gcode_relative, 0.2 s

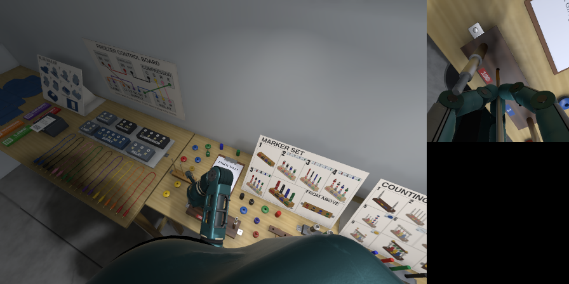R 341 -160 895, 0 0 -100, -52 -85 0, 1, tips 0 -8 152, 8 5 152, -7 4 152. Base. Head -35 52. Camera 91 -43 1662, 51 -35 -79, -57 -82 0

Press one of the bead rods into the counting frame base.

G91 G1 X0.0 Y0.0 Z-1.5 A0.0 B0.0 C0.0 S0.0
